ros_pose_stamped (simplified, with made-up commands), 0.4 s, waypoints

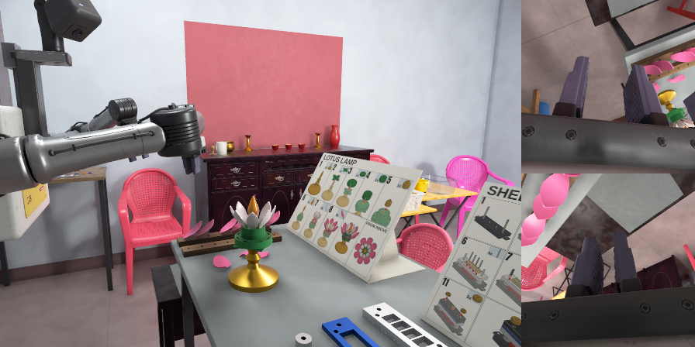R 497 136 1004, 12 -1 -99, -81 58 -10, 15. L 340 322 1034, 24 -11 -97, 87 -42 26, 38. Base. Camera 302 -934 1178, 37 91 -17, 93 -38 0
right_pose: {position: {x: 0.4968, y: 0.1363, z: 1.0036}, orientation: {x: -0.455, y: 0.889, z: -0.029, w: 0.051}}
right_gripper: {position: 0.0146}
left_pose: {position: {x: 0.3397, y: 0.3217, z: 1.0336}, orientation: {x: 0.840, y: 0.527, z: 0.072, w: 0.109}}
left_gripper: {position: 0.0380}
base: {forward: 0.0000, left: 0.0000, turn_left: 0.000}

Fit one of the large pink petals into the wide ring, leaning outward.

right_pose: {position: {x: 0.5042, y: 0.1166, z: 0.9689}, orientation: {x: -0.114, y: 0.993, z: 0.000, w: -0.038}}
left_pose: {position: {x: 0.3397, y: 0.3216, z: 1.0338}, orientation: {x: 0.840, y: 0.527, z: 0.072, w: 0.109}}
base: {forward: 0.0000, left: -0.0002, turn_left: 0.000}
